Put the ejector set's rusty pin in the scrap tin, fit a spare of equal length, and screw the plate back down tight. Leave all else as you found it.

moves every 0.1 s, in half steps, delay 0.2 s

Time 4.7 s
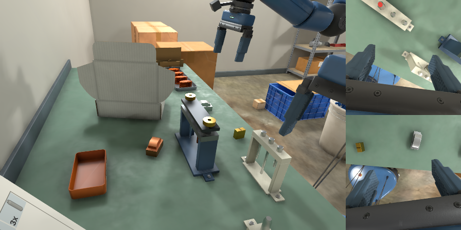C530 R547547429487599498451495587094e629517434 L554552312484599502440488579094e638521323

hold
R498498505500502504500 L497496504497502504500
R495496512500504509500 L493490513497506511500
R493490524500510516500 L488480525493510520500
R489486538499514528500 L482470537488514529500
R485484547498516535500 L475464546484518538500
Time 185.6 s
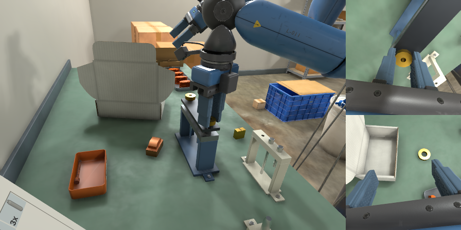C530 R502541458428569506491483598094e618530442 L522567356501600500577500563028e598522339

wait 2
L500500500500546500500
L500500500500590500500
L500500500500606500500
L500500500500606500500
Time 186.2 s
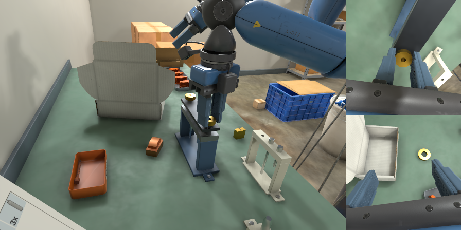C530 R502541458428569506491483598094e618530442 L522567356500600500594500534028e599522340

L500500500500606500500
L500500500500606500500
L500500500500606500500
L500500500500608500500
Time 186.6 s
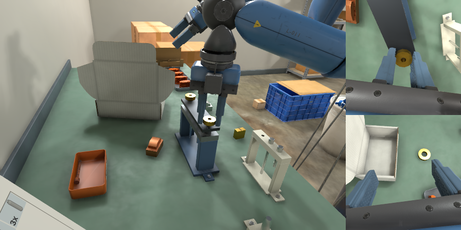C530 R502541458428569506491483598094e618530442 L522567356500600500590500456028e599522340

L500500500500608500500
L500500500500606500500
L500500500500606500500
L500500500500606500500
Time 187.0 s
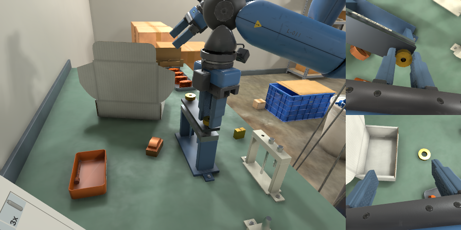C530 R502541458428569506491483598094e618530442 L522567356500600500530500405028e599523340

L500500500500606500500
L500500500500608500500
L500500500500608500500
L500500500500606500500
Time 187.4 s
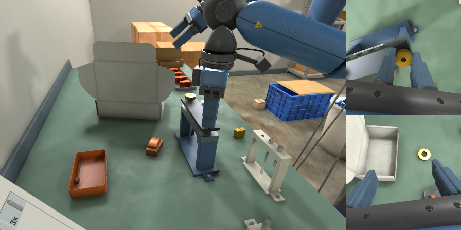C530 R502541458428569506491483598094e618530442 L522567356499600500451500413028e599523339

L500500500499606498500
L500500500499606498500
L500500500500606500500
L500500500500606500500
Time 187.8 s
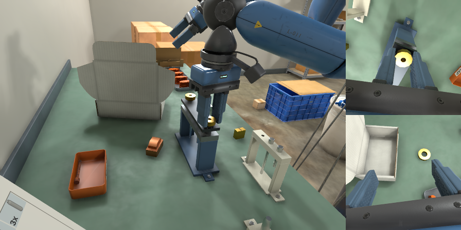C530 R502541458428569506491483598094e618530442 L522567356500600500403500475028e599523339

L500500500500608500500
L500500500500608500500
L500500500500606500500
L500500500500606500500
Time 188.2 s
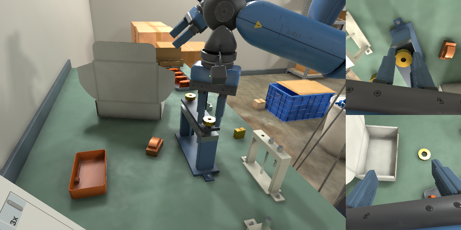C530 R502541458428569506491483598094e618530442 L522567356500600500415500553028e599523339

L500500500500606500500
L500500500499602498511
L500500500499580498500
L500500500500552500500
